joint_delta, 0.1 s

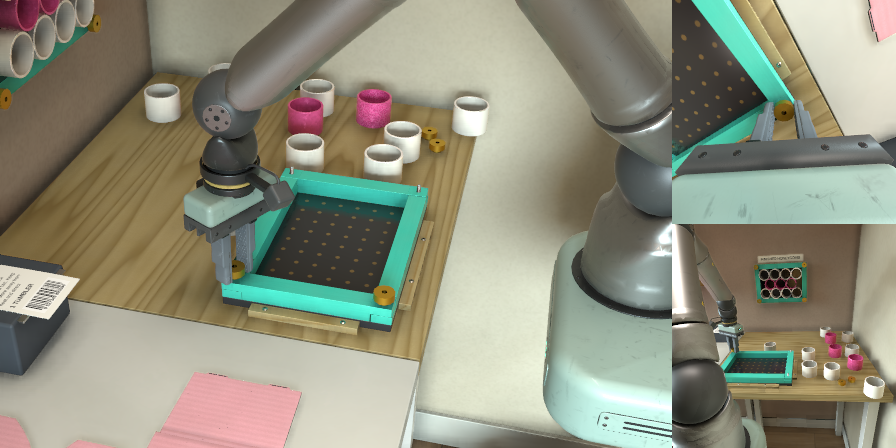R joints -30 33 -22 106 17 44 28, 529 120 51, 0 0 -100, 46 89 0, 25. Torso joints 477. Camera 203 1015 747, 18 -81 -55, -97 -23 3

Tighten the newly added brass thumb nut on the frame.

R449513432500555511747494
